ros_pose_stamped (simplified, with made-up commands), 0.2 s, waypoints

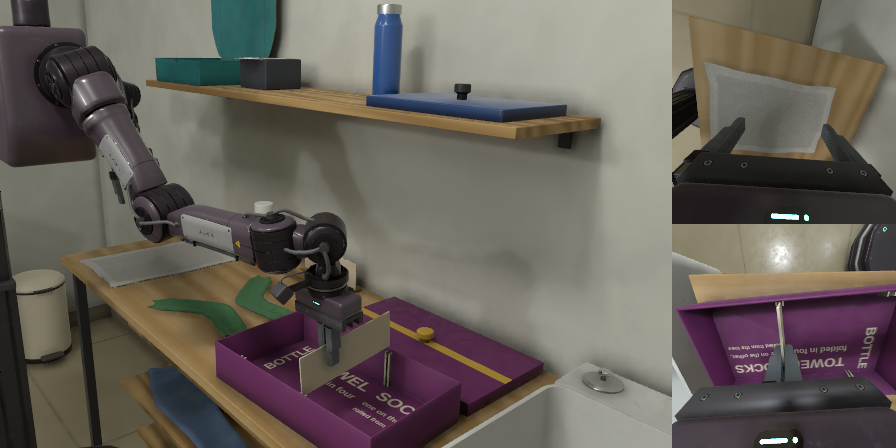R 267 -733 117, 8 0 -100, -7 100 0, 2. L 354 238 193, 18 0 -98, 98 9 18, 110. Base. Camera -307 -1423 607, 62 73 -28, 77 -64 2
right_pose: {position: {x: 0.2672, y: -0.7331, z: 0.1173}, orientation: {x: -0.037, y: 0.999, z: 0.000, w: 0.038}}
right_gripper: {position: 0.0023}
left_pose: {position: {x: 0.3544, y: 0.2385, z: 0.1929}, orientation: {x: 0.672, y: 0.735, z: 0.060, w: 0.066}}
left_gripper: {position: 0.1100}
base: {forward: 0.0000, left: 0.0000, turn_left: 0.000}

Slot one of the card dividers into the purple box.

right_pose: {position: {x: 0.2656, y: -0.7332, z: 0.1127}, orientation: {x: -0.037, y: 0.999, z: 0.000, w: 0.039}}
right_gripper: {position: 0.0000}
left_pose: {position: {x: 0.3542, y: 0.2394, z: 0.1928}, orientation: {x: 0.668, y: 0.739, z: 0.057, w: 0.067}}
base: {forward: -0.0002, left: -0.0006, turn_left: 0.000}
